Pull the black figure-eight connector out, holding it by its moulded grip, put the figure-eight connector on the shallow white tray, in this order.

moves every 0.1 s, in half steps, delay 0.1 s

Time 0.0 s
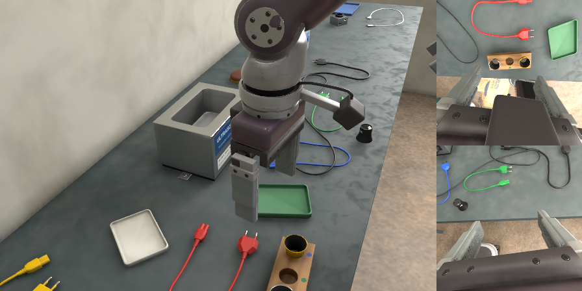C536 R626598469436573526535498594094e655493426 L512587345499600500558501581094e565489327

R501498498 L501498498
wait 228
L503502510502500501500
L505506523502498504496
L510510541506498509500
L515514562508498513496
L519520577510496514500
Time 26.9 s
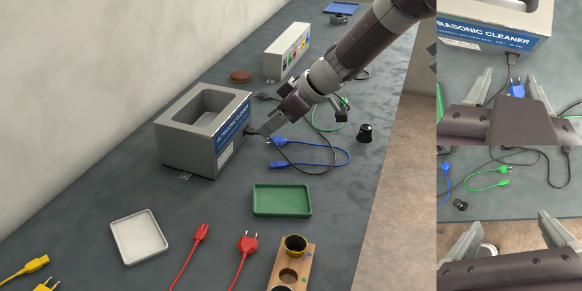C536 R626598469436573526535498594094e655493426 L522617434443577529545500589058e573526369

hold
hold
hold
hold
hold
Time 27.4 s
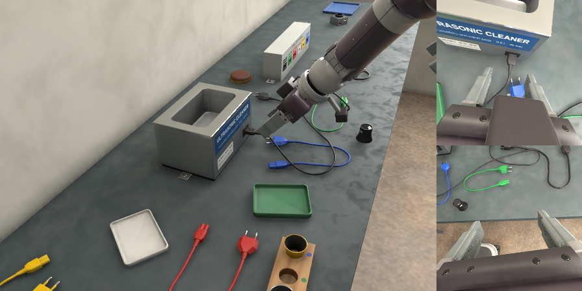C536 R626598469436573526535498594094e655493426 L522617434443577529545500589058e573526369

hold
hold
hold
hold
L494502501500500500488
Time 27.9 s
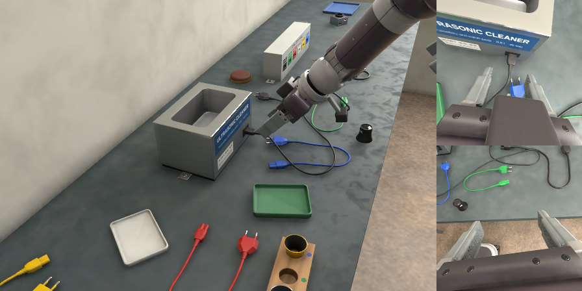C536 R626598469436573526535498594094e655493426 L522617434443577529545500589058e573526369

L489506505
L484512508
L480516511
L479518509500502500500
L479518509
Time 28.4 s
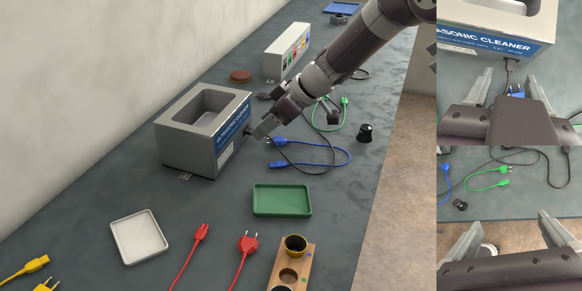C536 R626598469436573526535498594094e655493426 L518622436443577529546500589046e570530372

L484516508
L488514506
L490508503
L496504499500500503500
L498500499
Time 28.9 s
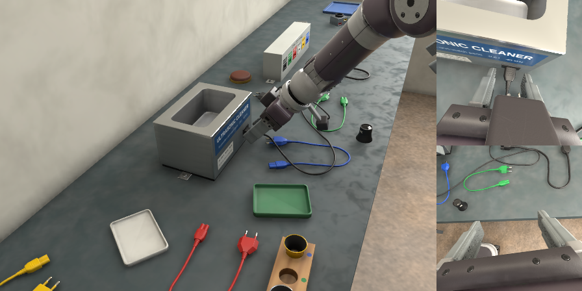C536 R626598469436573526535498594094e655493426 L514625438443577529546500589046e568535374

hold
hold
L500498497501500498460
L500498497501500498460
L501498498500500500466
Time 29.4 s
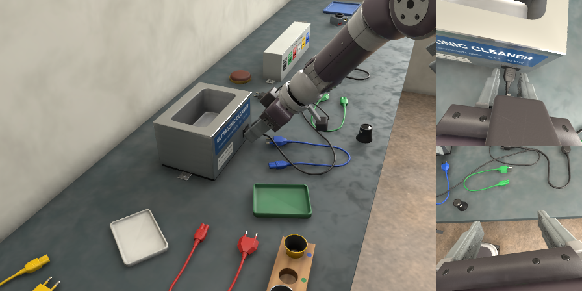C536 R626598469436573526535498594094e655493426 L514625438443577530546500589019e568535374

hold
hold
hold
hold
hold
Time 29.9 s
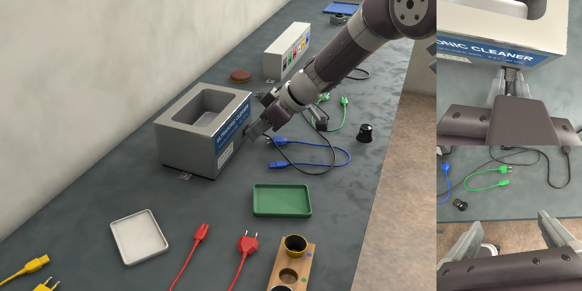C536 R626598469436573526535498594094e655493426 L514625438443577529546500589019e568535374

hold
hold
hold
L505498496
L510498493
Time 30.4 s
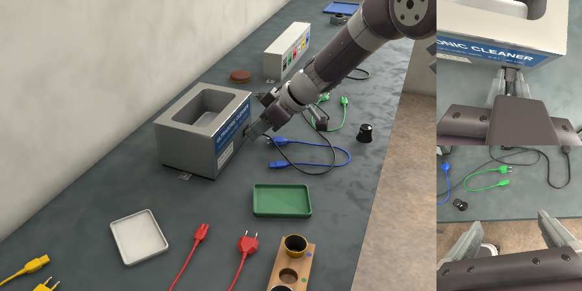C536 R626598469436573526535498594094e655493426 L514625438443576529546500589019e568535374

L518498488
L526498484
L534498480
L535496478
L526492484
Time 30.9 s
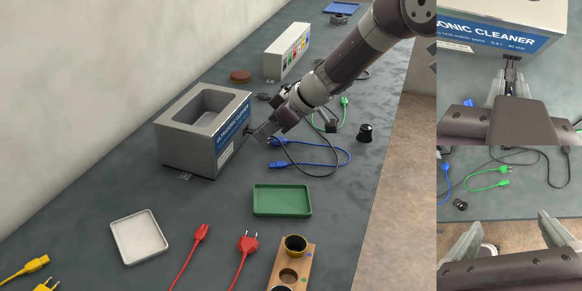C536 R626598469436573526535498594094e656493426 L521625435443576530546500589019e572533372

L519488487
L516474487
L515460489
L511452491
L507454493
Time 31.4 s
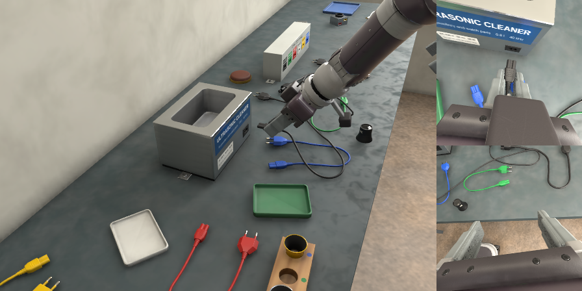C536 R626598469436573526535498594094e655493426 L525617433443576530546500589019e575525368

L505464496
L501476498
L500488497
L500494497
hold
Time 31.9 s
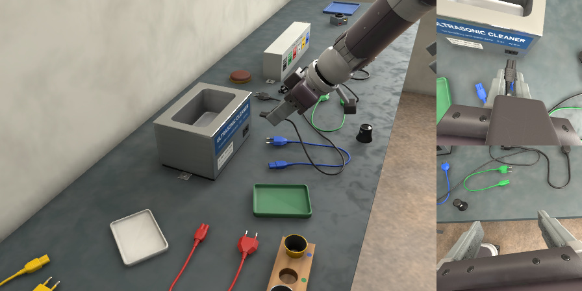C536 R626598469436573526535498594094e655493426 L526612432443577529546500589019e576521366

hold
hold
hold
hold
hold
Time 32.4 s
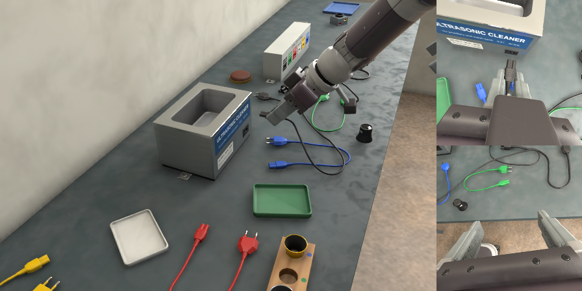C536 R626598469436573526535498594094e655493426 L526612432443577529546500589019e576521366

hold
hold
hold
hold
hold
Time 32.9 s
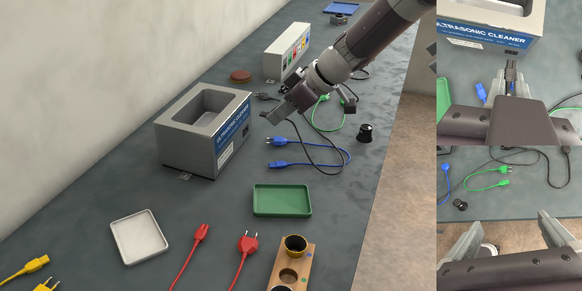C536 R626598469436573526535498594094e655493426 L526612432443577529546500589019e576521366

hold
hold
hold
hold
hold
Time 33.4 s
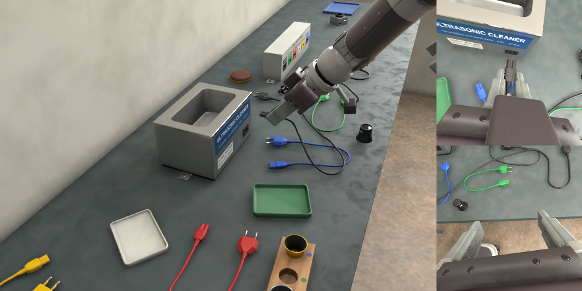C536 R626598469436573526535498594094e655493426 L526612432443577529546500589019e576521366

hold
hold
hold
hold
L499486494500498500500
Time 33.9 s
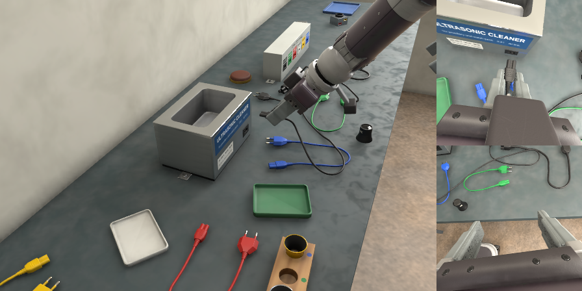C536 R626598469436573526535498594094e655493426 L526612432443577529546500589019e576521366

L498472486500496500500
L489454470500490497500
L479438453500486497500
L468436438500484497500
L458444428500482497500
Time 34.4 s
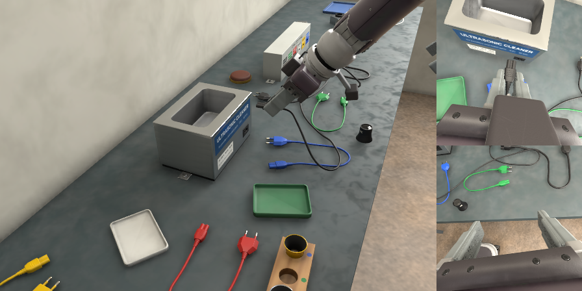C536 R626598469436573526535498594094e655493426 L521599423442577524538499593019e576511358

L448454424498480496500
L443466421498480496500
L439478420500482497500
L436488421500482497500
L433496421497482498500
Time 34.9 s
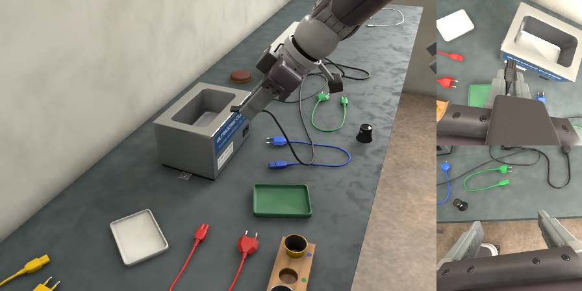C536 R626598469436573526535498594094e655493426 L508591404441579515523498597019e573505349

L432504423497482498500
L430516426500480497500e463504491
L429524430500480497500e457510494
L429532435500482497500e453520497
L429538438498482499500e450530499
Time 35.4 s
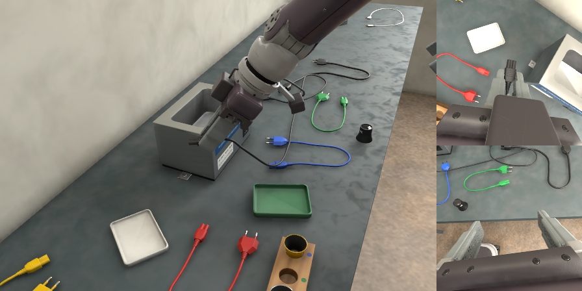C536 R626598469436573526535498594094e656493426 L486596383443582503504499600019e561506345

L432546444498482499500e447538502
L433554453500482497500e443546504
L436562459501482498500e440554509
L438568466500484500500e440558512
L444568475500486500500
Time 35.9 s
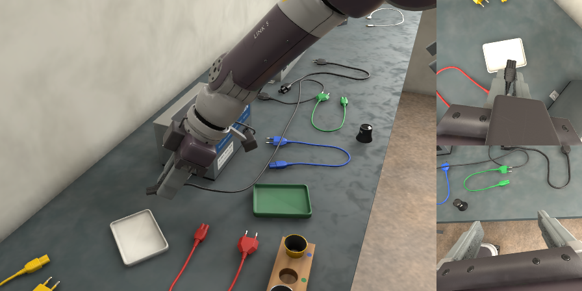C536 R626598469436573526535498594094e655493426 L468612371446584493488500599019e545519347

L453564484500488500500
L463554491
L473544493
L482528497
L490516500
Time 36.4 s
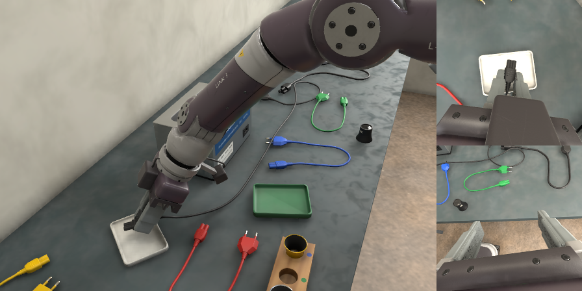C536 R626598469436573526535498594094e656493426 L459626368446584490482500598019e536531349

L496508499500500500500
hold
hold
hold
hold
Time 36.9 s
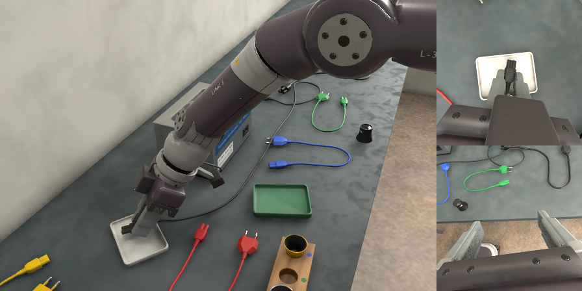C536 R626598469436573526535498594094e655493426 L458627369446584490482500598019e535534349

hold
hold
hold
hold
hold
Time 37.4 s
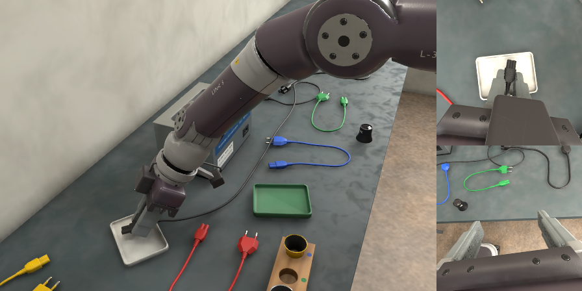C536 R626598469436573526535498594094e655493426 L458627369446584490482500598019e535534349

hold
hold
hold
L501502498
L500504497500498500500
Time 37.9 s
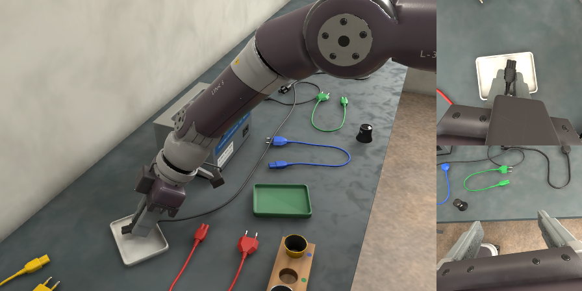C536 R626598469436573526535498594094e655493426 L458627369446584490482500598019e535534349

L500506497
L500506497
L501506498
L501506498
L501506498
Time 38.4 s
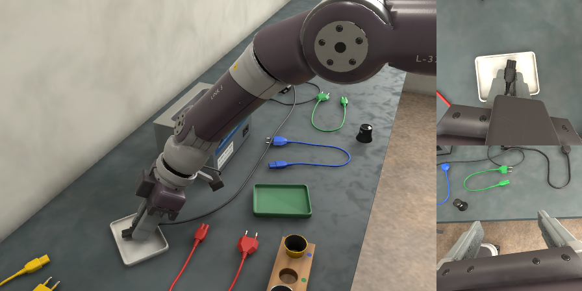C536 R626598469436573526535498594094e655493426 L458630369447584490481500598019e534536350

L501504498
L501498498
hold
hold
hold
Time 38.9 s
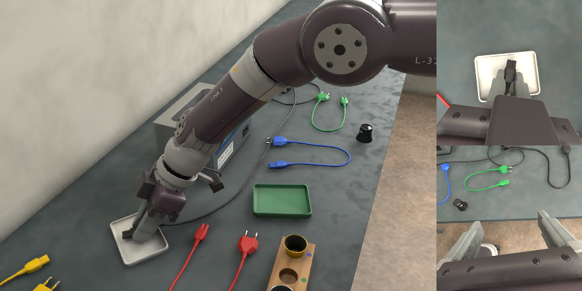C536 R626598469436573526535498594094e655493426 L458630368447584490481500598019e534536350

hold
hold
hold
hold
L501496498
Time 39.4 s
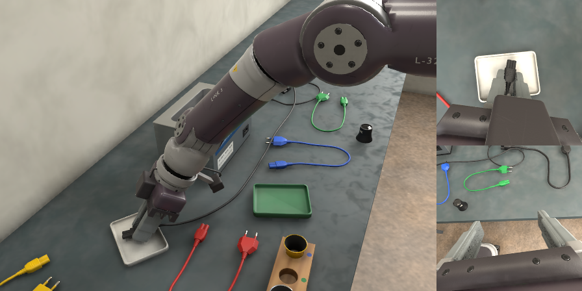C536 R626598469436573526535498594094e655493426 L458630368447584490481500598019e534536350

hold
hold
hold
hold
hold
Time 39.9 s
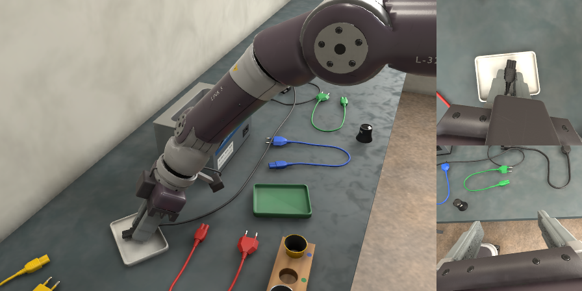C536 R626598469436573526535498594094e655493426 L458630368447584490481500598019e534536350

hold
L501498498500500500515
hold
hold
hold
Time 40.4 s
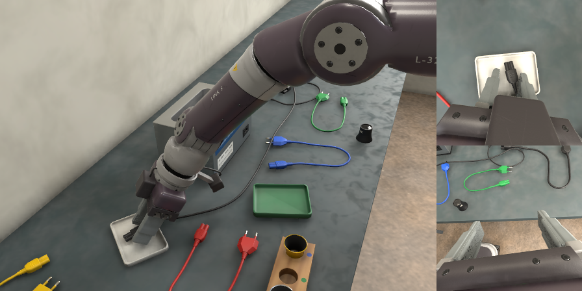C536 R626598469436573526535498594094e655493426 L458630368447584490481500598034e534536350

L501494498
L503486500500500503500
L507470500500500503506
L516446502499500504500
L528432502499500504506
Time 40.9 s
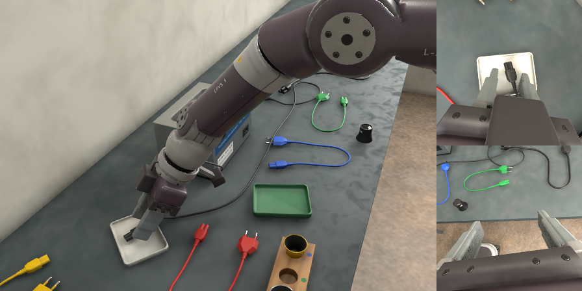C536 R626598469437573526535498594094e655493426 L459623369445583490481500598040e538530349

L537426507499500504500
L544428507498500506504
L551432507498498506500
L550442506499498504500
L538462505498500503500
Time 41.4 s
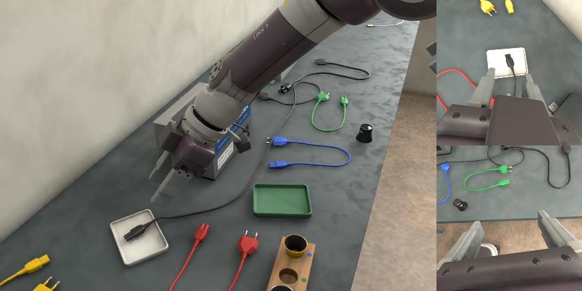C536 R626598469436573526535498594094e655493426 L472605371440579489481499598048e551516347

L522480503
L510492500
hold
hold
hold
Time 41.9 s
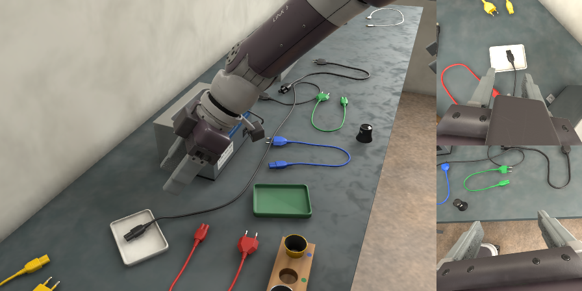C536 R626598469436573526535498594094e655493426 L474602372439579488481500598048e554514346

hold
hold
hold
hold
hold
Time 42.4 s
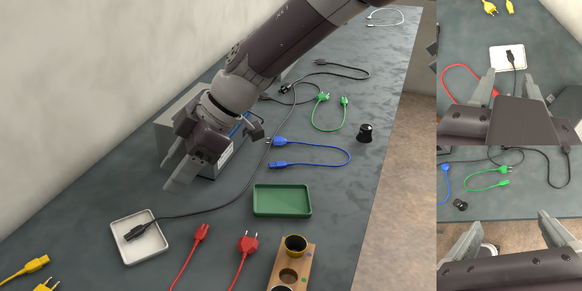C536 R626598469436573526535498594094e655493426 L474602372439579488481500598048e554514346

hold
hold
hold
hold
hold
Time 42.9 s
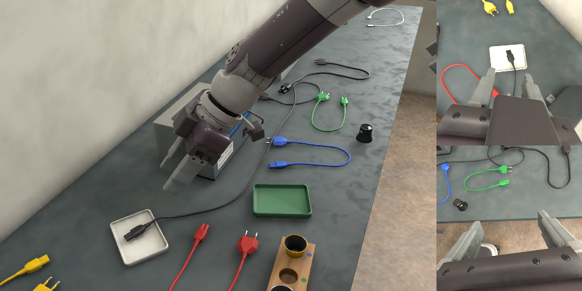C536 R626598469436573526535498594094e655493426 L474602372439579488481500598048e554514346

hold
hold
hold
hold
hold
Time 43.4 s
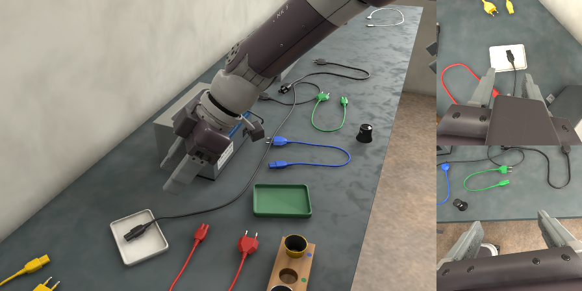C536 R626598469436573526535498594094e655493426 L474602372439579488481500598048e554514346

hold
hold
hold
hold
hold
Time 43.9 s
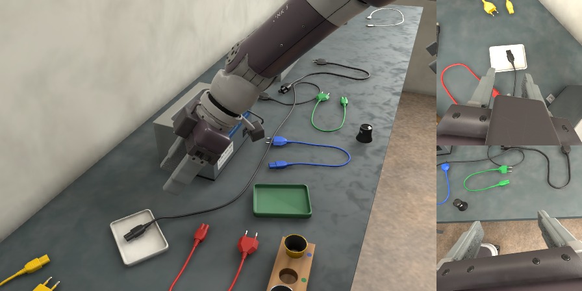C536 R626598469436573526535498594094e655493426 L474602372439579488481500598048e554514346

hold
hold
hold
hold
hold
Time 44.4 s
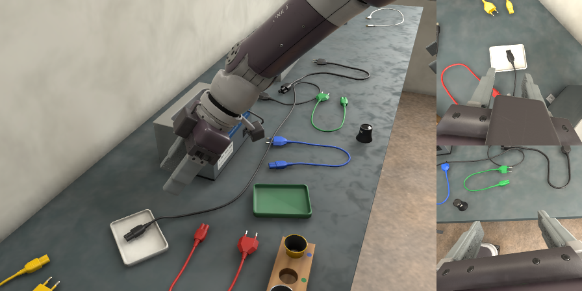C536 R626598469436573526535498594094e655493426 L474602372439579488481500598048e554514346

hold
hold
hold
hold
hold
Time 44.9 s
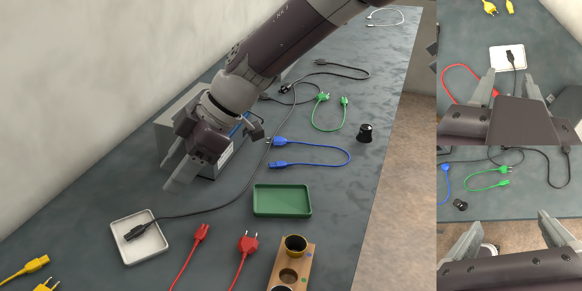C536 R626598469436573526535498594094e655493426 L474602372439579488481500598048e554514346

hold
hold
hold
hold
hold
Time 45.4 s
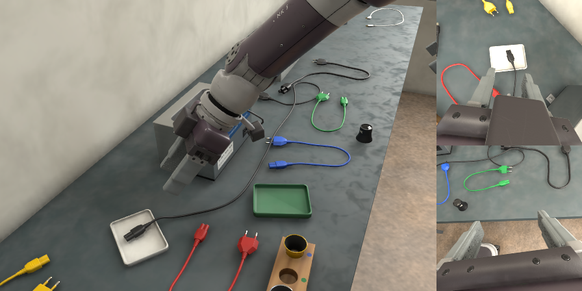C536 R626598469436573526535498594094e655493426 L474602372439579488481500598048e554514346

done
